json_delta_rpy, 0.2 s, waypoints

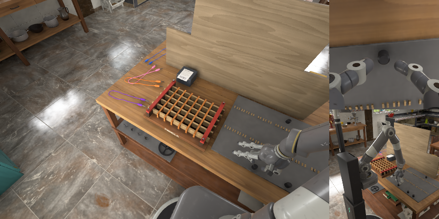R 452 -97 65, 1 5 -100, 20 98 5, 34, tips 0 -29 176, 30 123 159, 0 27 178, -30 125 157. Base. Camera 3 192 872, 52 29 -81, 48 -88 0

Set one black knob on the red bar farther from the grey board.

{"arm": {"position": {"x": 0.7, "y": 2.0, "z": -21.7}, "rotation": {"roll": -0.4, "pitch": 0.3, "yaw": 0.6}, "thumb": {"thumb_x": 0.0, "thumb_y": 0.2, "thumb_z": -0.1}, "index": {"index_x": 0.0, "index_y": 2.2, "index_z": -1.6}, "middle": {"middle_x": 0.0, "middle_y": -0.6, "middle_z": -0.1}, "ring": {"ring_x": 0.0, "ring_y": 0.0, "ring_z": 0.2}}, "base": {"forward": 0.7, "left": 0.0, "turn_left": 0.0}}
